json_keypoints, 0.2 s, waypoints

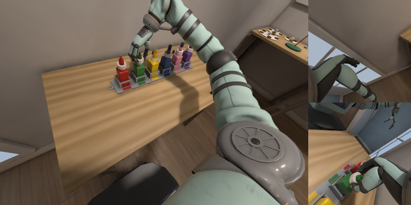R 559 -252 124, 0 -2 -100, -14 99 -2, 28, tips 13 18 104, 19 57 105, 4 59 105. L 441 388 285, 0 0 -100, -95 -30 0, 81, tips 13 10 103, 18 -89 104, 3 -90 105. Base. Camera 216 -46 406, 38 -41 -83, -53 -83 17
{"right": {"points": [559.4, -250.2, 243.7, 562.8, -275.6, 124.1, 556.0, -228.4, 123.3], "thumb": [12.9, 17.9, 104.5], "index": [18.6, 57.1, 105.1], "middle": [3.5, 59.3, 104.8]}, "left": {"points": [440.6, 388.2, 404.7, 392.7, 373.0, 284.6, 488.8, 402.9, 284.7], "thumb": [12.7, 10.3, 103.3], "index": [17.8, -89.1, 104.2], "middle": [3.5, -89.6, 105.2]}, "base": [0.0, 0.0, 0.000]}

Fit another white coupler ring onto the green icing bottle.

{"right": {"points": [561.4, -249.6, 243.2, 556.2, -266.3, 123.4, 566.2, -234.7, 123.1], "thumb": [14.7, 37.7, 99.4], "index": [17.5, 47.2, 102.3], "middle": [3.7, 51.9, 103.1]}, "left": {"points": [441.0, 387.8, 404.6, 393.1, 372.7, 284.5, 489.1, 402.7, 284.6]}, "base": [0.1, -0.2, 0.000]}
